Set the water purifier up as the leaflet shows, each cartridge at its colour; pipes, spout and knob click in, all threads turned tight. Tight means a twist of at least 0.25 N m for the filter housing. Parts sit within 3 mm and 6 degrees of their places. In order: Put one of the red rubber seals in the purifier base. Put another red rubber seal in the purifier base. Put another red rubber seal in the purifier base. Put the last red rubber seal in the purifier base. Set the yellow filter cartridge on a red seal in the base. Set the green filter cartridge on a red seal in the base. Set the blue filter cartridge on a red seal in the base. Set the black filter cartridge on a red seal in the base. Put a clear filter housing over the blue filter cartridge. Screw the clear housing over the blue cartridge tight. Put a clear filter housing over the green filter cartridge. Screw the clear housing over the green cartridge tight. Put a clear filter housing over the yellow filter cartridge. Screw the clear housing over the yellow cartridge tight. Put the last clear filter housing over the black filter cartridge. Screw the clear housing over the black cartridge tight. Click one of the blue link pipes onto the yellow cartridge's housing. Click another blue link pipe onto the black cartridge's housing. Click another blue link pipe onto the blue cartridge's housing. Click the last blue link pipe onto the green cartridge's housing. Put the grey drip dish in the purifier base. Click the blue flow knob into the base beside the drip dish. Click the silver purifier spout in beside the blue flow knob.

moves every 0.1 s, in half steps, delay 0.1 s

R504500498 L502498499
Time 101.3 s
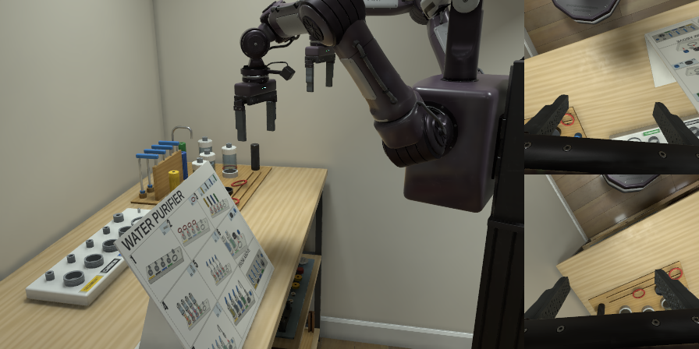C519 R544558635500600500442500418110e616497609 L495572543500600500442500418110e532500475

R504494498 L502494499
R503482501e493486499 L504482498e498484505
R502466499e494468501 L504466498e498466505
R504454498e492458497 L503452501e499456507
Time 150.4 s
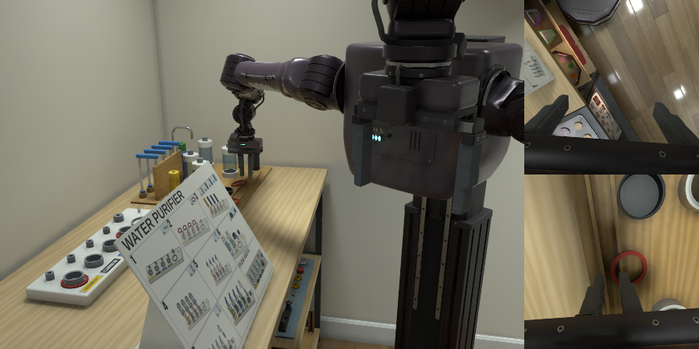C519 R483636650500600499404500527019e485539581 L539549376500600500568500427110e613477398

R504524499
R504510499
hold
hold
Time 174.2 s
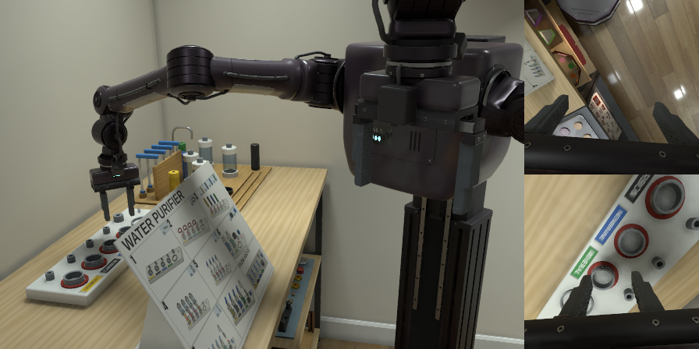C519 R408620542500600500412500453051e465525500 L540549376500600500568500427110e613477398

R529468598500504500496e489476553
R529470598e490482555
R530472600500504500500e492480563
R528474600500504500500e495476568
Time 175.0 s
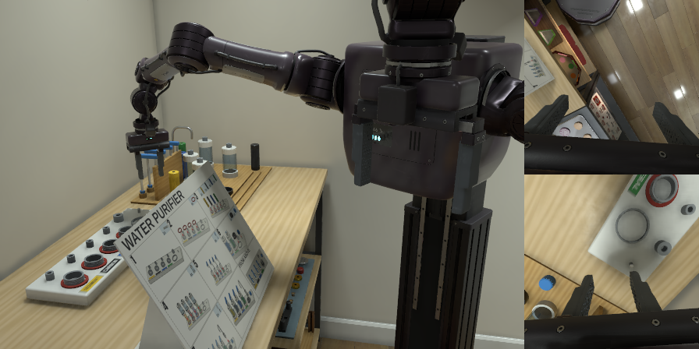C519 R419610583500600500410500457047e462517525 L539549377500600500568500427110e613477398

R531484602500504500500e511502584
R530490600e514510581
R529496596501504502500
R525508584
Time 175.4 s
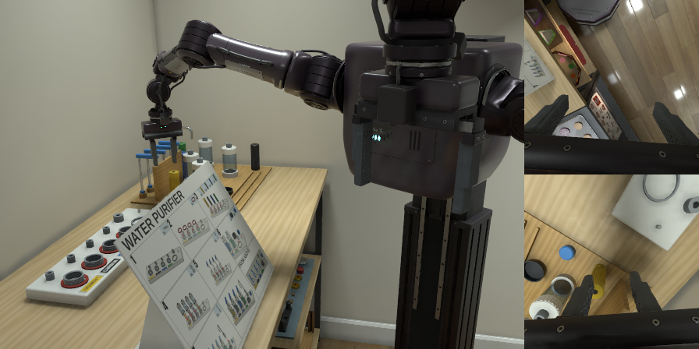C519 R425607605500600500408500460047e465517544 L539549377500600500568500427110e613477398

R520518565
R512524538502502499500
R507522515
R503512503
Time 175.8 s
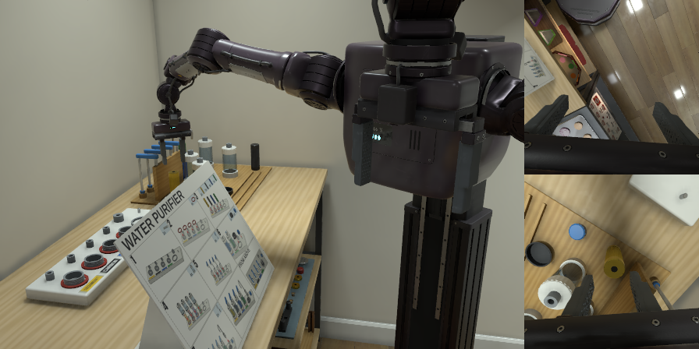C519 R428613618501600500408501462047e469523557 L539549377500600500568500427110e613477398

hold
hold
hold
R501508496
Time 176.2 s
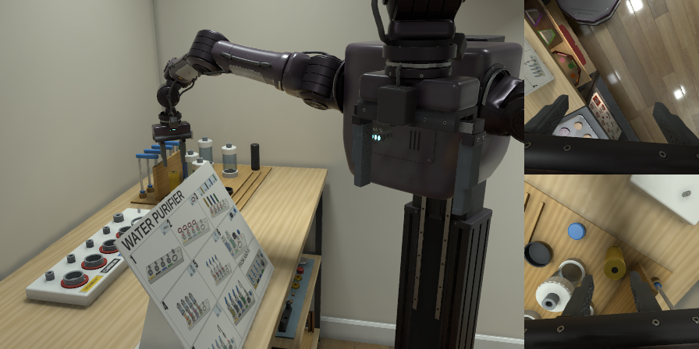C519 R428613618500600500408500462047e469523558 L539549376500600500568500427110e613477398

R500520492
R500528492
R501532496
R504534499
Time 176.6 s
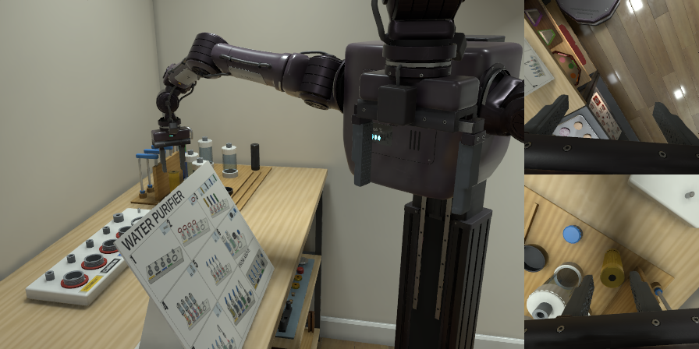C519 R428619616500600500408501462047e468525557 L539549376500600500568500427110e613477398

R504530499
R504522501
R502514499
R502506499
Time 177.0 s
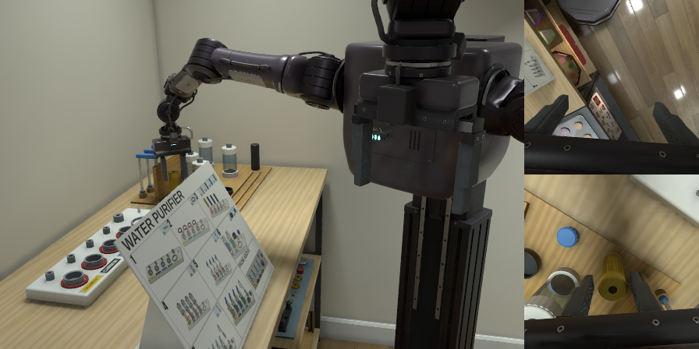C519 R428625616500600500408501462047e468528558 L539549376500600500568500427110e613477398

hold
hold
R502496499499500502460
R502498499498500501460
R504498499500500500460
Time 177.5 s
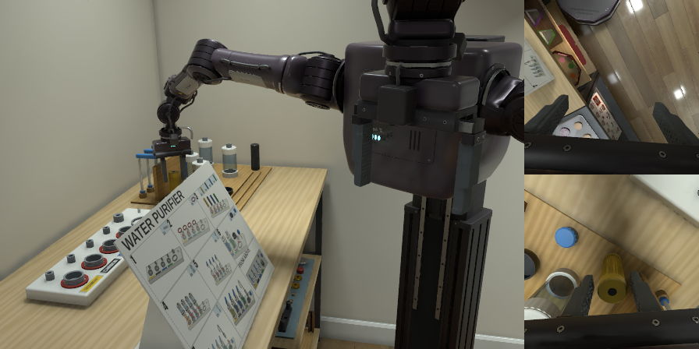C519 R428625616500600500408500462047e468528559 L539549376500600500568500427110e613477398

hold
hold
R502498499500500500462
hold
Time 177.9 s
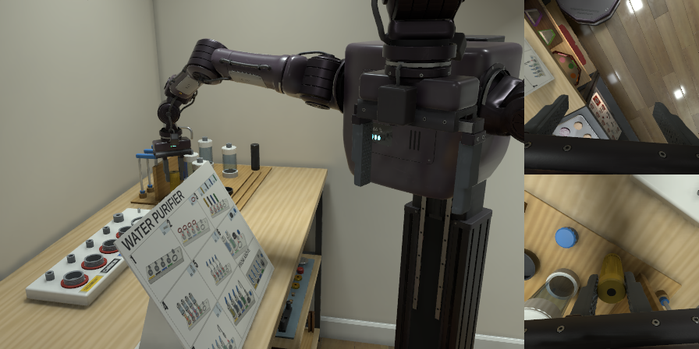C519 R428625616500600500408500462032e468528558 L539549376500600500568500427110e613477398

hold
hold
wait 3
R501478498
R501460489
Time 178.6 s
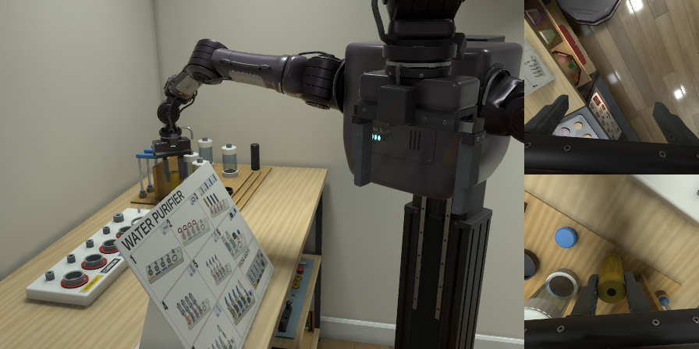C519 R428625616500600500408500462032e468528558 L539549376500600500568500427110e613477398

R494452460
R487454431
R480460412
R479470404500502500500e487468421
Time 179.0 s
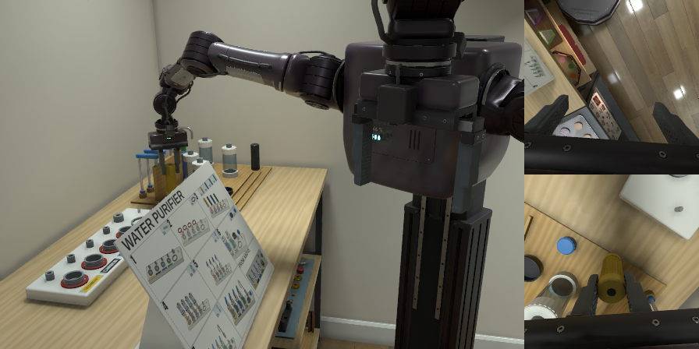C519 R425615606500600500408500462032e464520544 L540549376500600500568500427110e613477398

R478476400e493468421
R478480398500502500500e498472423
R478484398
R478484398500502500500
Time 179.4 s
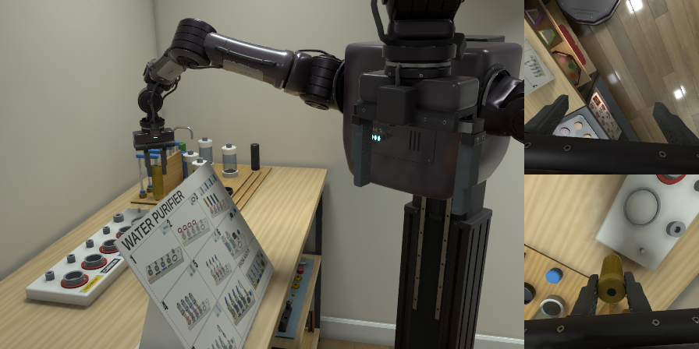C519 R419611583500600500407500463032e463514526 L539549376500600500568500427110e613477398

R477486396
R478488398
R478488398
R478488398498502501500
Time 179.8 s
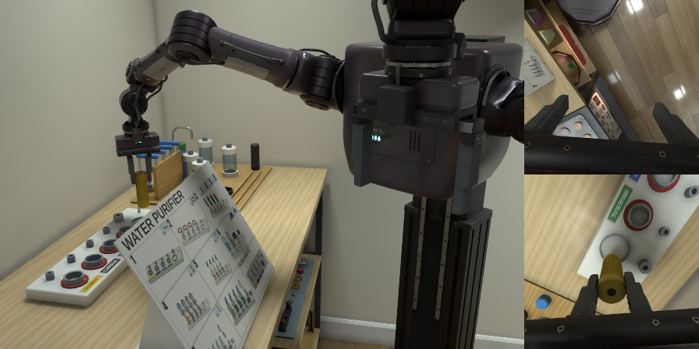C519 R414608560500600501407500464032e466511511 L539549376500600500568500427110e613477398

R476490399
R475490397500502500500e516488462
R477492396
R477492396
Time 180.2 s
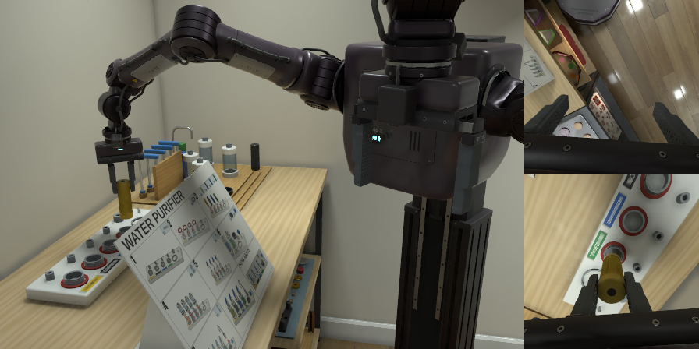C519 R408607538500600500406500465032e470508501 L539549376500600500568500427110e613477398

R478494398
R478494398498502501500
R478496398
R478498398
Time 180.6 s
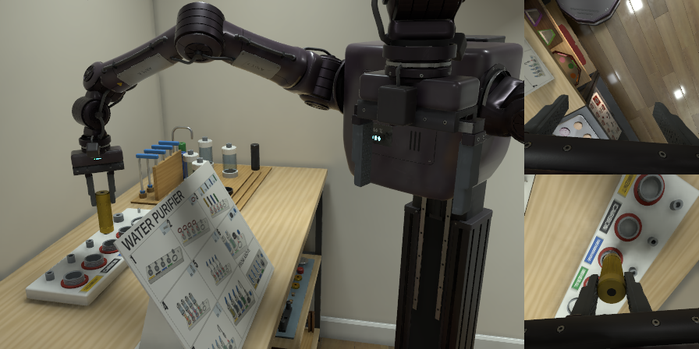C519 R403606517500600500406500466032e471509496 L539549376500600500568500427110e613477398

R478504398
R477510403500502500500
R481516416
R487522435e485546498
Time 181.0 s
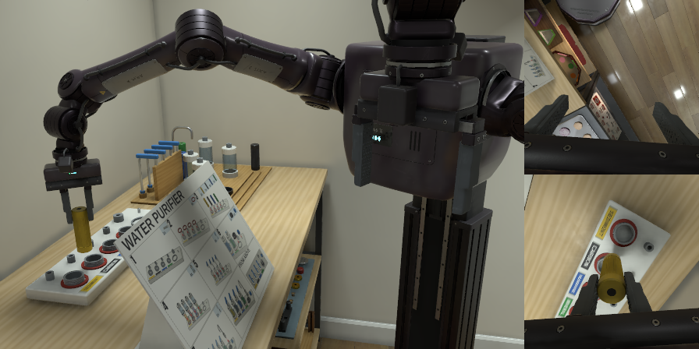C519 R397608492501600500406501467032e470514494 L539549376500600500568500427110e613477398

R493524462e487546498
R499524484
R503514497
hold
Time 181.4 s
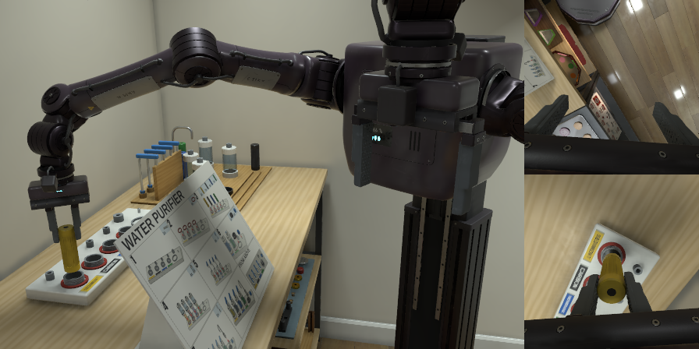C519 R395613485500600500406500467032e469520493 L539549376500600500568500427110e613477398

hold
hold
hold
R504502501
R506506500
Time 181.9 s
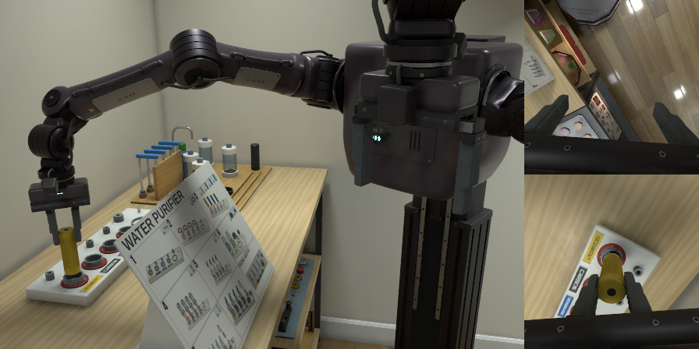C519 R395614485500600500406500467032e469521493 L539549376500600500568500427110e613477398

R506508500e497520497
R504508501e496522499
R504510501e495516504
R504510501e495516504
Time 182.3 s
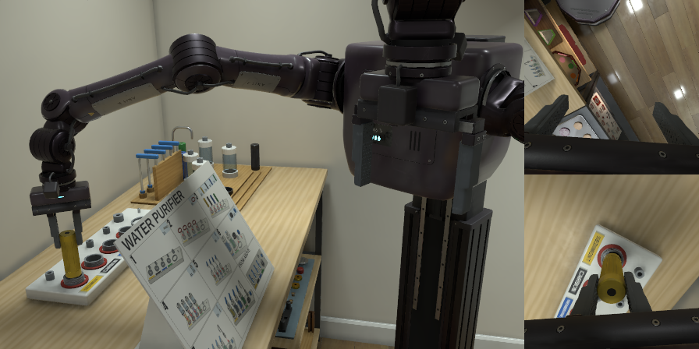C519 R395616485500600500406500467032e469523492 L539549376500600500568500427110e613477398

R502508501
R504508501
R504508501
R504508501
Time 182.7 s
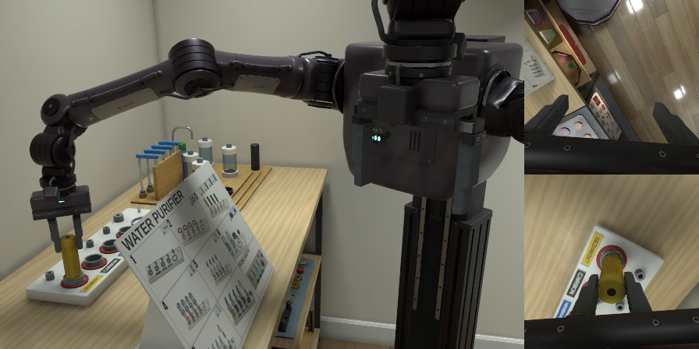C519 R395619485500600500406500467032e468525492 L539549376500600500568500427110e613477398

R504504501
hold
hold
hold
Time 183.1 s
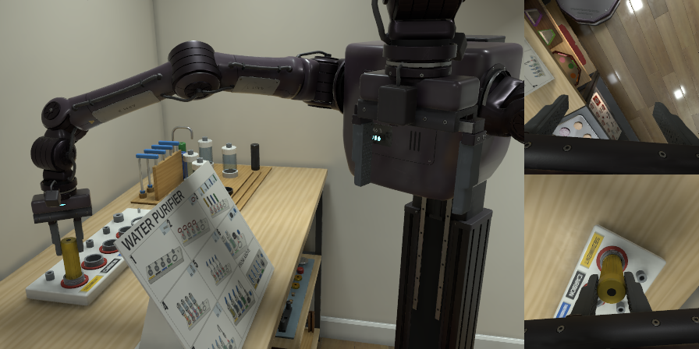C519 R395620485500600500406500467032e468526492 L539549376500600500568500427110e613477398

R504498501500500500514
hold
hold
hold
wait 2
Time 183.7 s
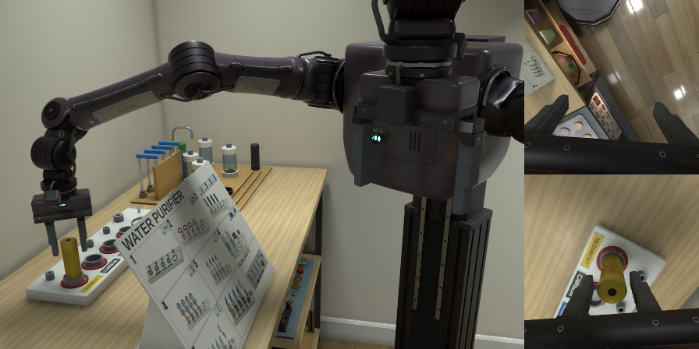C519 R395620485500600500406500467046e468526492 L539549376500600500568500427110e613477398

R502494499
R502476501
R505452503501502502500
R506432513500506500500
R507420529498512501500
